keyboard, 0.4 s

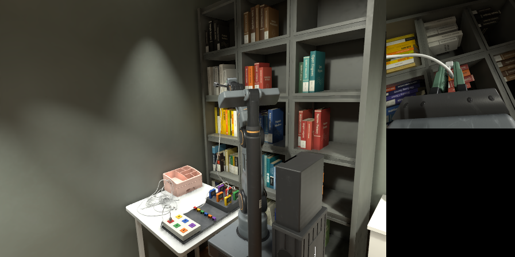R 231 -13 1420, -4 -21 98, 1 -98 -21, 15. Base. Camera 762, -1 18 98, 100 6 0

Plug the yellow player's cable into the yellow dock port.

> d21 r23 s40 i4 e3 x9
